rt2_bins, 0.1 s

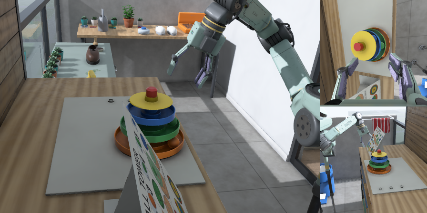R 615 -28 244, 38 -3 -93, -90 -26 -36, 80. Base. Camera 580 841 543, 11 -90 -42, -99 -14 6

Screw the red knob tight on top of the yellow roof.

0 123 128 129 127 123 131 86 128 128 128
